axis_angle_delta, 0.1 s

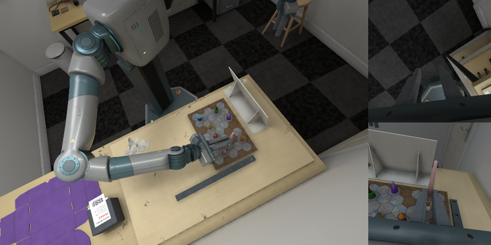R 658 -141 968, 40 80 -45, 90 -44 1, 12. L 519 537 978, 1 -1 -100, 64 -77 1, 42. Base. Camera 720 -365 1700, -34 22 -91, 77 63 -14

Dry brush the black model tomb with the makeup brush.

right position: 0.5 0.9 0.0; rotation: -0.63 0.20 -0.75 0.1; gripper: 0.0
left position: 0.1 0.1 -0.1; rotation: -0.86 0.51 0.07 0.1
base: 0.0 0.0 0.0
